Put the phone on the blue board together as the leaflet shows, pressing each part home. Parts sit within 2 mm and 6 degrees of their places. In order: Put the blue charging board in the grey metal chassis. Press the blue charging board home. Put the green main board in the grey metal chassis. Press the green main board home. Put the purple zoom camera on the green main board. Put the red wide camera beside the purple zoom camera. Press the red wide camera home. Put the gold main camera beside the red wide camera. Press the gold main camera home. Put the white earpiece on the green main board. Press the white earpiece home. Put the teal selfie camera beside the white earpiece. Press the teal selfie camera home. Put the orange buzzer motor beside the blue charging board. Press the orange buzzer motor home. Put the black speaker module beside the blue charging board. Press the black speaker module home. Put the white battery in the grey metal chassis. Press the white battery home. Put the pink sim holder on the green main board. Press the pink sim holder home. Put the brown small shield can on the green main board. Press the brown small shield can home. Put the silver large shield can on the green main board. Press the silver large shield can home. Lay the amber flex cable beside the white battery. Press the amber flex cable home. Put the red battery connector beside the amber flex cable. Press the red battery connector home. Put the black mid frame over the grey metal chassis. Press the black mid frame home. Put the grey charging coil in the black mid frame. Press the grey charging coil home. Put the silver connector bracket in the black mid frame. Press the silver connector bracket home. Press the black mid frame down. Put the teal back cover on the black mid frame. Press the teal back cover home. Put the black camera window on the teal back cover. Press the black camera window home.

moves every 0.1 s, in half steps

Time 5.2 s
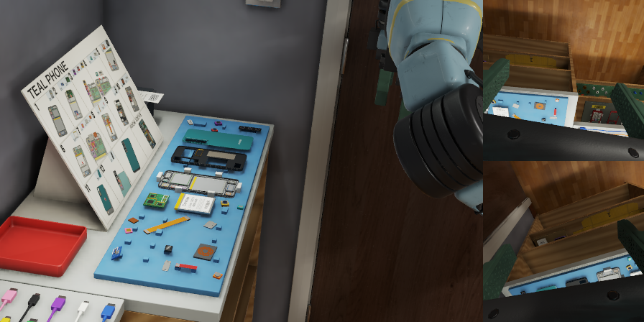C527 R579624583500600500473500404110e626586642 L569605495501600500472500404110e561576422

hold
B504502505
B514506516
B527511532
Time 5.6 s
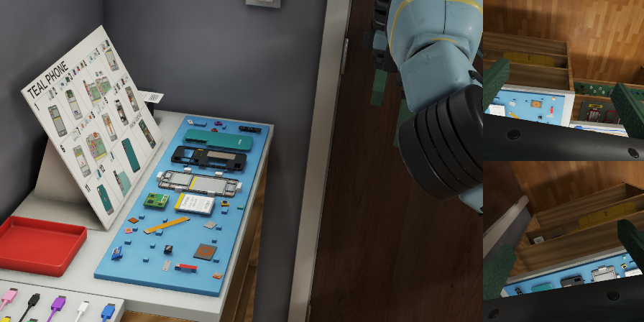C527 R574624580499600499476499403110e621586641 L567604492500600499475499403110e561576420

B539517547
B549522558
B554525564
B555526566
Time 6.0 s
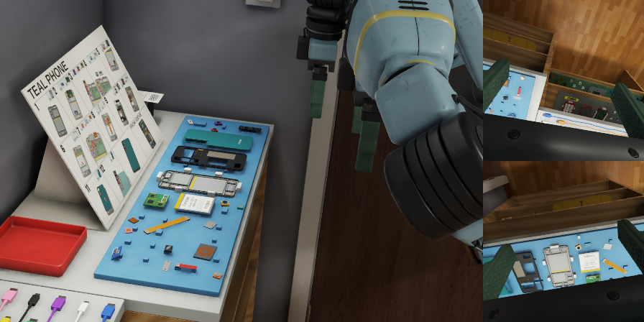C527 R539624560500600499493499400110e579586630 L547605472501600500492500400110e555576402

B552525564
B547522557
B538517546
B526511532
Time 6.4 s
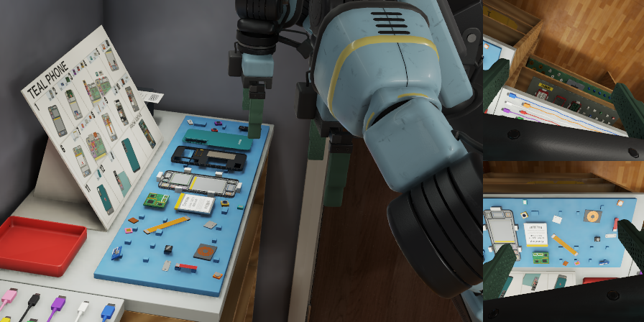C527 R511624536501600500509500400110e537586610 L533605450501600500508500400110e553576382

B512505516
hold
hold
hold
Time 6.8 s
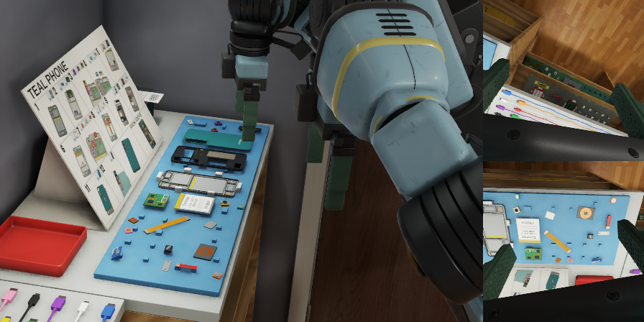C527 R510624535500600500510500401110e531586607 L534605449501600500509500400110e553576378

hold
hold
hold
hold
